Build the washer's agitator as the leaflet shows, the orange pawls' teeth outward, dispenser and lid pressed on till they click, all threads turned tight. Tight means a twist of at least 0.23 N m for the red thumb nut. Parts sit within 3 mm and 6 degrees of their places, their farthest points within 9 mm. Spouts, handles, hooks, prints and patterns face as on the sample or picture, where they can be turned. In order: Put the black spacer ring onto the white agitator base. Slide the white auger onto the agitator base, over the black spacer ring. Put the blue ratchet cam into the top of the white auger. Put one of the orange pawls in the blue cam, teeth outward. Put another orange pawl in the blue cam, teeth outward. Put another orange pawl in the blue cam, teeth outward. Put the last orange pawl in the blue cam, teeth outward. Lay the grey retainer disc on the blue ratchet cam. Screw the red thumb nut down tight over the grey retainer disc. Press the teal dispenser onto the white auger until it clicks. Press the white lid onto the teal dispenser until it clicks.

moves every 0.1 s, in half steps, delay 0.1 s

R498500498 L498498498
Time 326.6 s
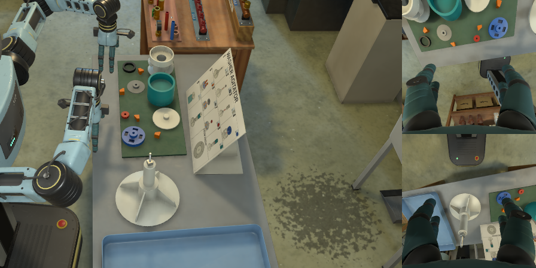C552 R449788477500600500502500600112t519434631i519566631m481566631r481434631e442746402 L449797569500600500498500400112t519566631i519434631m481434631r481566631e384769600

R497494497 L498492498
R497480497e500482502 L498478498e502482500
R497460497e500464502 L497460497e502464500
R498444498e500450502 L497446497e502450500
R497440497e500446502 L497440497e502444500
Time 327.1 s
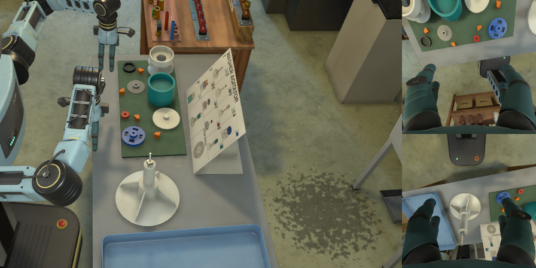C552 R449784477500600500502500600112t519434631i519566631m481566631r481434631e441741402 L449793569500600500498500400112t519566631i519434631m481434631r481566631e384765600

R497446497e502448502 L497444497e502446500
R498460498e502456500 L498460500e498454500
hold
R498492500
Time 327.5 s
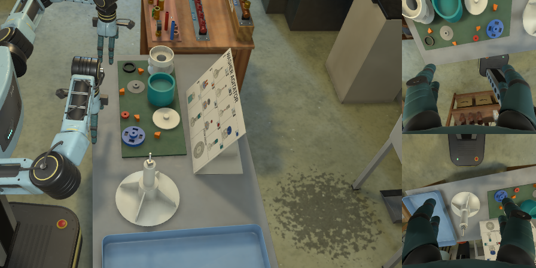C552 R449776477500600500502500600112t519434631i519566631m481566631r481434631e442734402 L449785569500600500498500400112t519566631i519434631m481434631r481566631e384757600

hold
hold
hold
hold
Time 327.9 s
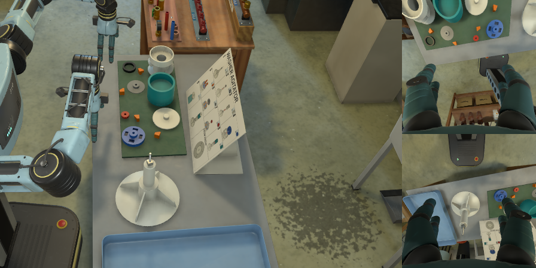C552 R449776477500600500502500600112t519434631i519566631m481566631r481434631e442733402 L449785570500600500498500400112t519566631i519434631m481434631r481566631e384757600

B504503497
B514510488
B526518477
B534523471
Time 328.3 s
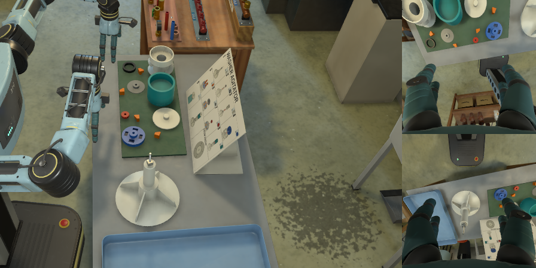C552 R452775477501600500505500600112t519434631i519566631m481566631r481434631e445733403 L456784569501600500494500400112t519566631i519434631m481434631r481566631e394757603

B533522473
B523516482
hold
hold
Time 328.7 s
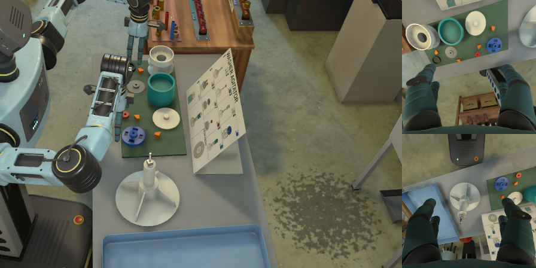C552 R467777481499600499511501599112t519434631i519566631m481566631r481434631e451733405 L475786572499600500489500401112t519566631i519434631m481434631r481566631e411757608

L477488489
R493498495
hold
hold
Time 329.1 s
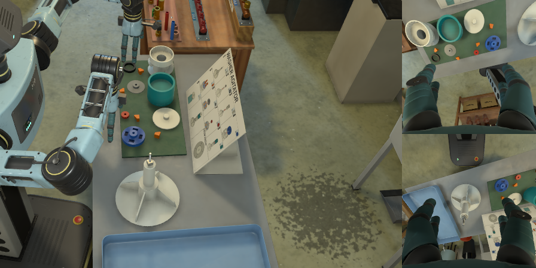C552 R463776479500600500511500599112t519434631i519566631m481566631r481434631e450733405 L471785571500600500489500401112t519566631i519434631m481434631r481566631e410757607

hold
hold
hold
hold
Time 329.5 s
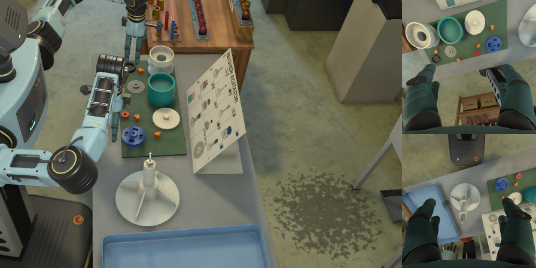C552 R464776479500600500510500599112t519434631i519566631m481566631r481434631e450733405 L472785571500600500489500401112t519566631i519434631m481434631r481566631e410757607

hold
hold
Lt500501500i500499500m500499500r500501500
Lt500507497i500493497m500493497r500507497
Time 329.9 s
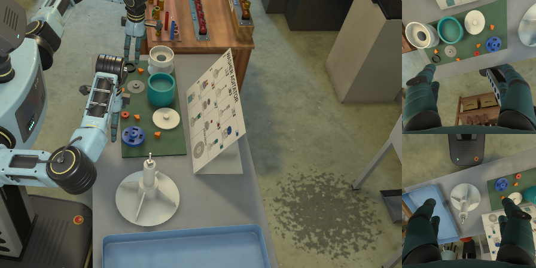C552 R464776479500600500511500599112t519434631i519566631m481566631r481434631e450733405 L472785571500600500489500401112t519566631i519434631m481434631r481566631e410757607

Lt500517491i500483491m500483491r500517491
Lt500524485i500476485m500476485r500524485
Lt500521485i500478484m500478484r500522484
hold
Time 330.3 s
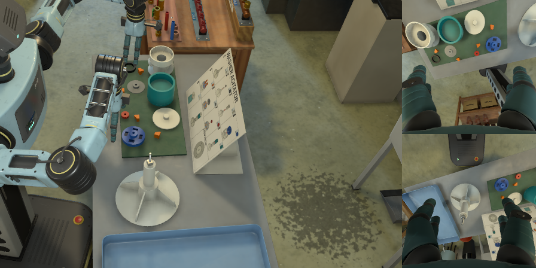C552 R464776479500600500511500599112t519434631i519566631m481566631r481434631e450733405 L472785571500600500489500401112t519589618i519413619m481413619r481587619e410757607

hold
Lt500502498i500497497m500497497r500503497
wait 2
L498498498500504500500
L501500496500508500500
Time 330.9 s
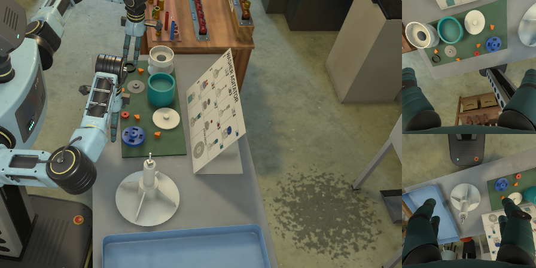C552 R464776479500600500511500599112t519434631i519566631m481566631r481434631e450733405 L472785571500600500489500401112t519594613i519408615m481408615r481592615e410757607

L505504495500516500500
L509506491500526500500
L511508489500536500500
L515510490500546500500
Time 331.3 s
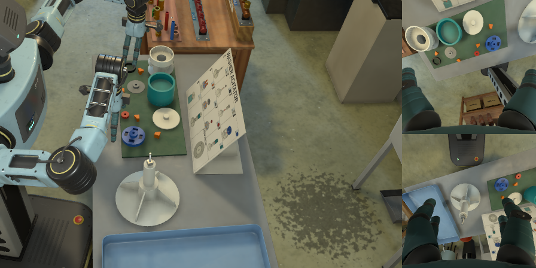C552 R464776479500600500511500599112t519434631i519566631m481566631r481434631e450733405 L473786570500600500479500402112t519594613i519408615m481408615r481592615e412756607

L517512490500554500500
L521514493500562500500
L523514495502568500500
L524514501504574501500e519488494
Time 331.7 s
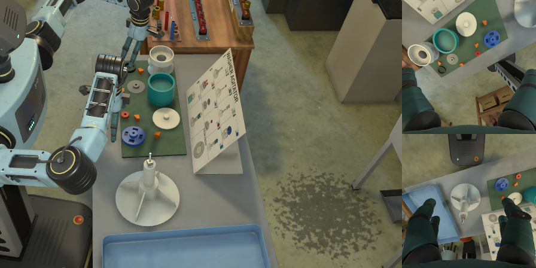C552 R464776479500600500511500599112t519434631i519566631m481566631r481434631e450733405 L477788569499600500451500413112t519594613i519408615m481408615r481592615e414755607

L523514507506578501500e517488494
L524514517508582501500e515490496
L522514529510584501500e510494497
L519512541510586501500e504500499
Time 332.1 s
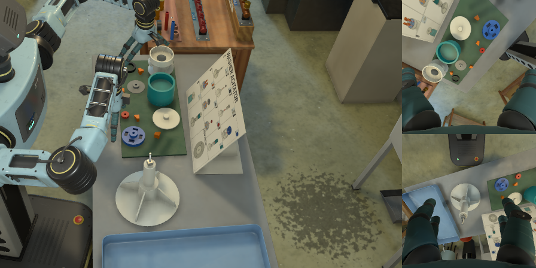C552 R464776479500600500510500599112t519434631i519566631m481566631r481434631e450733405 L481791571499600504419501442112t519594613i519408615m481408615r481592615e417753606

L515512554512584504500e496506499
L509512568513584506500e490512503
L501512581513582508500e481518506
L492512594513580508500e471526506
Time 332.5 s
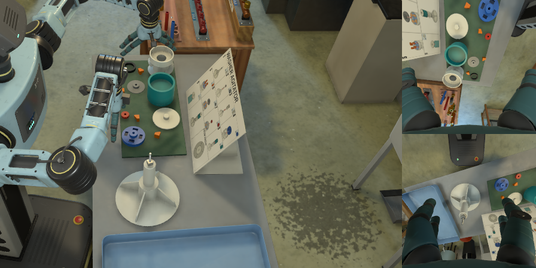C552 R464776479500600500511500599112t519434631i519566631m481566631r481434631e450733405 L484793580500600510401502485112t519594613i519408615m481408615r481592615e415755606

L482512603511576510500
L471516609509572511500
L463520612505570511500
L453528611503566510500
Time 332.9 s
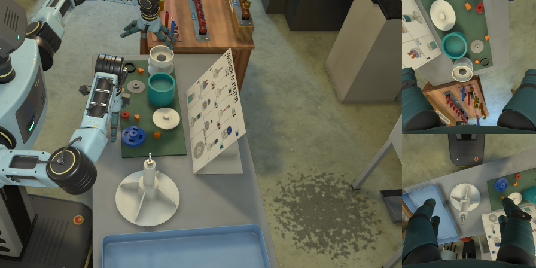C552 R464776479500600500511500599112t519434631i519566631m481566631r481434631e450734405 L482795597500599515404496527112t519594613i519408615m481408615r481592615e408760608

L444536605501562510500
L439544597497560510500
L434552586495556509500
L436558572491554509500
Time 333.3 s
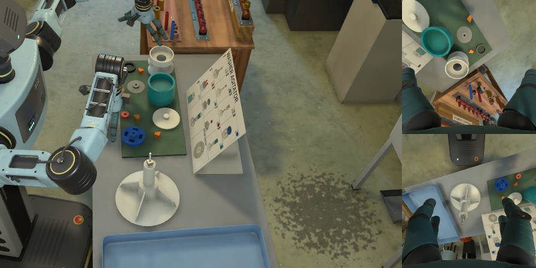C552 R464776479500600500511500599112t519434631i519566631m481566631r481434631e450734405 L473801614500599514420492559112t519594613i519408615m481408615r481592615e398767607

L436562558491550507500
L442564545489546505500
L447562533490542503500
L455560522488538502500
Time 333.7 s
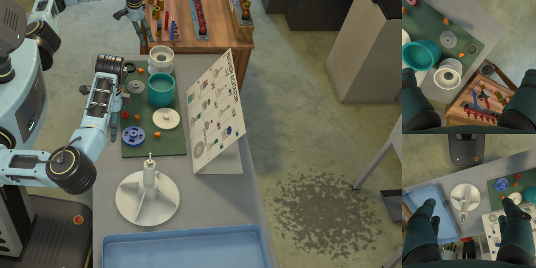C552 R464776479500600500511500599112t519434631i519566631m481566631r481434631e450734405 L464812624500600508439493579112t519594613i519408615m481408615r481592615e389772606

L462554513490534501500
L469548506490528501500
L477536503492522499500
L482526500494514499500
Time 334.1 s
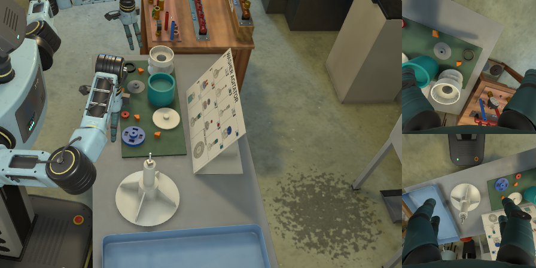C552 R464776479500600500511500599112t519434631i519566631m481566631r481434631e450734405 L458821626500600502455498589112t519594613i519408615m481408615r481592615e385774604

L490514499498508500500
hold
L496500497500502500500
hold
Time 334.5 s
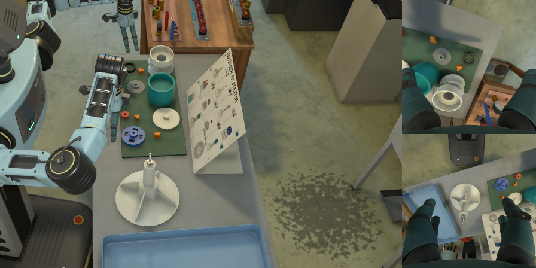C552 R464776479500600500511500599112t519434631i519566631m481566631r481434631e450734405 L457823626500600500460500592112t519594613i519408615m481408615r481592615e384775604

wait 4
L496498497
L494498497
hold
hold
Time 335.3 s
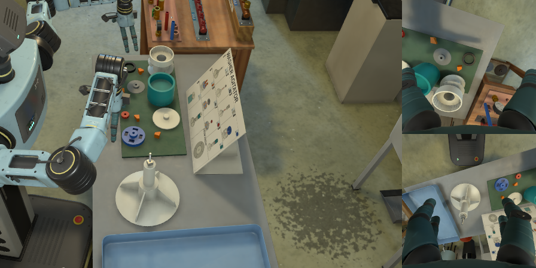C552 R464776479500600500511500599112t519434631i519566631m481566631r481434631e450734405 L456823626500600500460500592112t519594613i519408615m481408615r481592615e383775604

hold
hold
R499502480503490496500 L498510498t500487508i500513508m500513508r500487508e502508498
R502506458505478493500 L498528498t500487509e503522494
R506510428508462487500 L498556498t500488507i500513508m500513508r500487508e504540488
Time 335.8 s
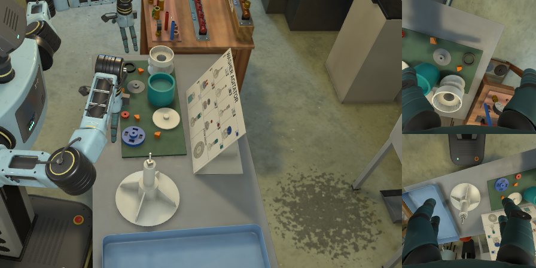C552 R464776477501600501506499600112t519434631i519566631m481566631r481434631e450734402 L456825626500600500460500592112t519585619i519415620m481415620r481584620e383776603

R509514404510448483500 L499578496t500488507i500512507m500512507r500488507e504548484
R511516388511440481500 L499600496t500489507i500511507m500511507r500488508e507556481
R512518381511436479500 L499612496t500488507i500512507m500512507r500488507e506548483
R512520381511436479500 L498614498t500489506i500511506m500511506r500489506
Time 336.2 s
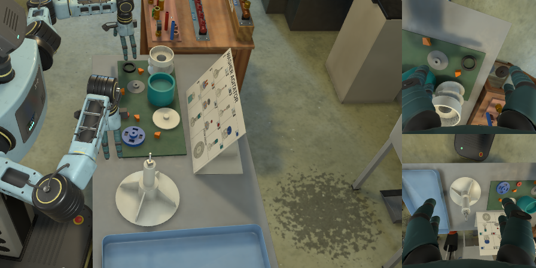C552 R466779461510599509476493597112t519434631i519566631m481566631r481434631e443741384 L456839626500600500460500592112t519572627i519428628m481428628r481571628e384784601

R510520378511434479500 L498608498t500489504i500510504m500510504r500488503
R510520380511434479500 L498588498t500491502i500510502m500510502r500489502
R512520379511434479500 L496564497t500487500i500513500m500513500r500487500
R512520379511434479500 L496536497t500489500i500512500m500512500r500489500
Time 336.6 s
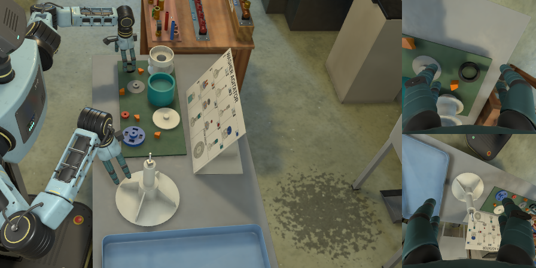C552 R469782443516596521442492581112t519434631i519566631m481566631r481434631e427750366 L457855626500600500460500592102t519559631i519441631m481441631r481558632e386788599

R512520379511434479500 L496518499t500489500i500511500m500511500r500489500
R512520379509434477500 Lt500499500i500501500m500501500r500499500
R512518383509436479500 L498500500t500490501i500515501m500515501r500486501
R511516399509446481500 Lt500496500i500504500m500504500r500496500
